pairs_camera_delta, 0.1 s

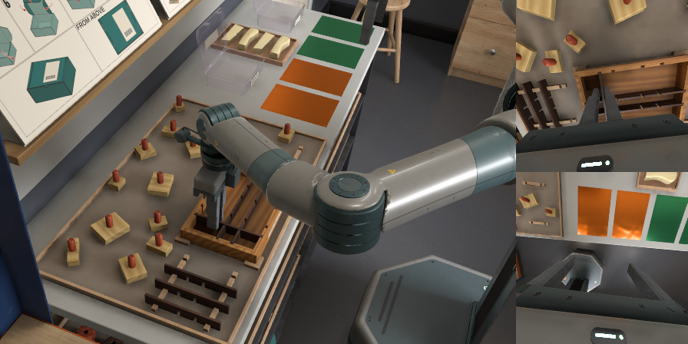R 301 -380 1506, -8 74 66, 40 -58 70, 128. L -93 103 1240, -8 75 66, 35 -60 72, 14. Base. Camera 953, 8 -74 -66

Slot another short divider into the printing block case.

R: position x=+0 y=+0 z=+0 rotation rx=+0.0 ry=+0.0 rz=+0.1 | L: position x=-5 y=-8 z=-33 rotation rx=+0.0 ry=-0.1 rz=+0.0 | base forward=+0 left=+0 turn_left=+0.0
